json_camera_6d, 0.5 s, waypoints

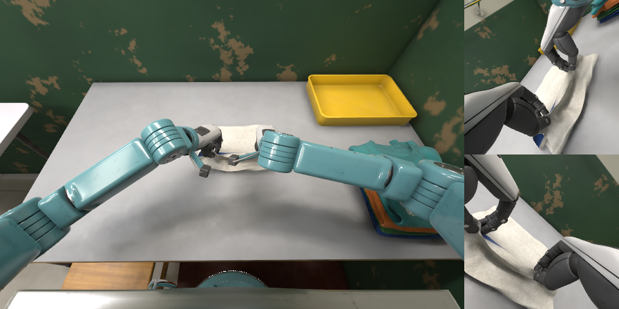R 84 -7 602, 1 47 88, 10 -88 47, 0, tips 14 42 123, 20 55 125, 4 55 125. L -56 -6 602, 5 48 87, -48 78 -40, 0, tips 17 -42 123, 21 -56 124, 4 -55 124. Base. Head 0 56. Camera 532, 0 -56 -83
{"right": {"position": [0.084, -0.007, 0.602], "rotation": [-0.995, -0.080, 0.059, 0.098, -0.878, 0.468], "gripper": 0.000, "thumb": [0.014, 0.042, 0.123], "index": [0.020, 0.055, 0.125], "middle": [0.004, 0.055, 0.125]}, "left": {"position": [-0.056, -0.006, 0.602], "rotation": [0.875, 0.400, -0.273, -0.481, 0.780, -0.400], "gripper": 0.000, "thumb": [0.017, -0.042, 0.123], "index": [0.021, -0.056, 0.124], "middle": [0.004, -0.055, 0.124]}, "base": [0.000, 0.000, 0.000], "head": [0.001, 0.980]}

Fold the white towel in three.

{"right": {"position": [0.084, -0.010, 0.604], "rotation": [-0.995, -0.080, 0.058, 0.098, -0.878, 0.468], "gripper": 0.020, "thumb": [0.015, 0.027, 0.124], "index": [0.021, 0.067, 0.126], "middle": [0.004, 0.067, 0.125]}, "left": {"position": [-0.056, -0.010, 0.604], "rotation": [0.879, 0.397, -0.263, -0.474, 0.780, -0.407], "gripper": 0.022, "thumb": [0.015, -0.026, 0.124], "index": [0.021, -0.067, 0.125], "middle": [0.004, -0.067, 0.125]}, "base": [0.000, 0.000, 0.000], "head": [0.001, 0.978]}
